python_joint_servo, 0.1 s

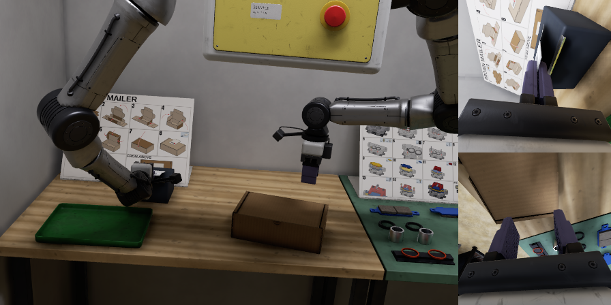R joints 39 28 -86 104 42 -82 -6, 343 -72 173, 0 1 -100, 99 -10 0, 50. L joints -14 35 -30 76 -109 -40 60, 377 393 104, 98 9 -16, -16 -1 -99, 0. Torso joints 662. Base. Camera -938 -27 664, 93 13 -33, 16 -99 6
right.servo_j([0.683, 0.485, -1.503, 1.823, 0.725, -1.428, -0.099])
right.gripper.move(0.050)
left.servo_j([-0.241, 0.615, -0.523, 1.320, -1.908, -0.693, 1.050])
left.gripper.move(0.000)
torso.move(0.662)
base.move(0.000, 0.000, 0.000)

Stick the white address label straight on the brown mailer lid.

left.servo_j([-0.346, 0.638, -0.449, 1.519, -1.818, -0.642, 0.895])
